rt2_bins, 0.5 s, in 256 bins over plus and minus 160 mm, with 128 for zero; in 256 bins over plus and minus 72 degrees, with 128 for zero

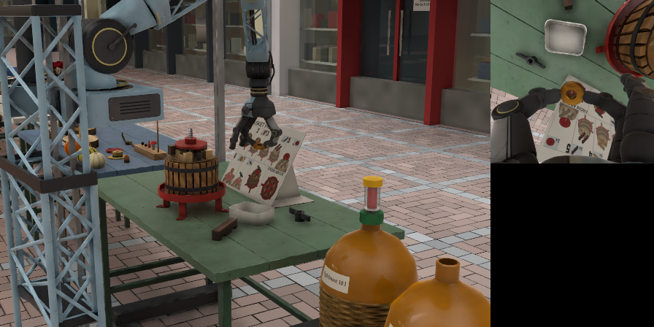R 737 231 242, 1 0 -100, -33 94 0, 35, tips 0 -31 158, 30 95 176, 0 28 159, -30 95 176. Camera -624 -1579 707, 57 79 -23, 81 -58 -1

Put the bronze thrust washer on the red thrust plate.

0 63 195 180 128 128 77 220 128 128 128 128 128 128 128 128 128 128 128 128
